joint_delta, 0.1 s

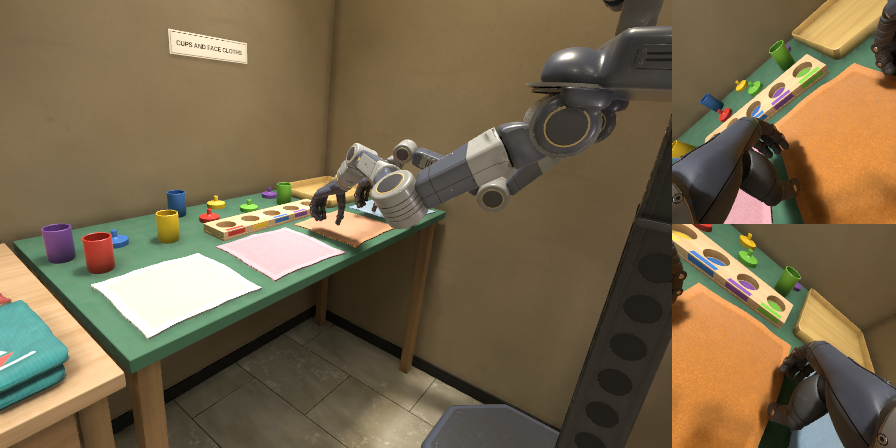R joints -3 44 -16 61 2 -69 18, 664 -94 53, -1 3 -100, 100 0 -1, 45, tips 15 17 124, 21 77 125, 4 77 125, -12 78 122, -28 79 109. L joints 22 58 -68 65 30 -63 40, 656 112 52, 0 -3 -100, -100 0 0, 44, tips 15 -17 124, 21 -76 125, 4 -77 126, -12 -78 122, -27 -79 109. Torso joints 575. Base. Camera -43 961 417, 59 -74 -33, -77 -64 7

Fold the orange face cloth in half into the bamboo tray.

R499498500493498511502501t500500500i500500500m500500500r500499500l500500500 L494497501488497513501501t500500500i500500500m500500499r500501500l500500500
